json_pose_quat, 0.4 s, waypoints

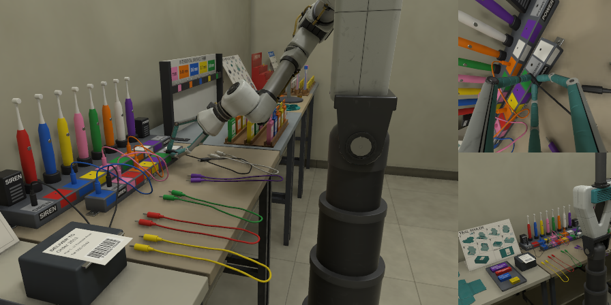R 529 -335 44, 78 -1 -63, -63 1 -78, 12, tips 0 -15 199, 10 6 198, -9 5 198. Base. Camera 45 644 391, 28 -91 -31, -96 -29 -1
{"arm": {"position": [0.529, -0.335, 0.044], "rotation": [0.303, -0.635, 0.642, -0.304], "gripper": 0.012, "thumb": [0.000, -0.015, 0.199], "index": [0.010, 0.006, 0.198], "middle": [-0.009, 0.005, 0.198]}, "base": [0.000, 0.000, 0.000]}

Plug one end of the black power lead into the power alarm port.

{"arm": {"position": [0.529, -0.336, 0.046], "rotation": [0.302, -0.636, 0.642, -0.304], "gripper": 0.000, "thumb": [0.000, -0.005, 0.196], "index": [-0.002, -0.001, 0.194], "middle": [0.001, -0.001, 0.194]}}
